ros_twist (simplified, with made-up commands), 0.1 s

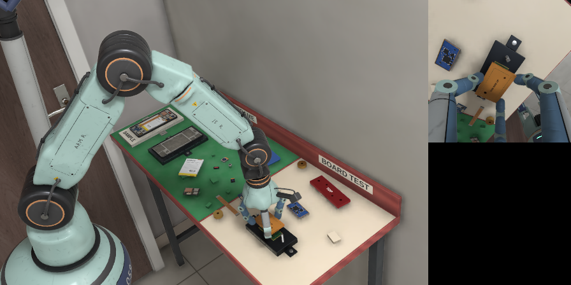R 451 23 58, 0 1 -100, -87 -49 -1, 58, tips 0 -39 147, 30 19 146, -30 19 146. Base. Camera 400 -815 959, -3 81 -59, 98 -9 -18

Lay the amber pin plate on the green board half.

twist: {linear: {x: 0.003, y: -0.001, z: -0.013}, angular: {x: 0.00, y: 0.00, z: 0.00}}
gripper: {position: 0.043}
thumb: {thumb_x: 0.000, thumb_y: 0.000, thumb_z: 0.000}
index: {index_x: 0.000, index_y: 0.000, index_z: 0.000}
middle: {middle_x: 0.000, middle_y: 0.000, middle_z: 0.000}
cmd_vel: {linear: {x: 0.000, y: 0.000}, angular: {z: 0.00}}
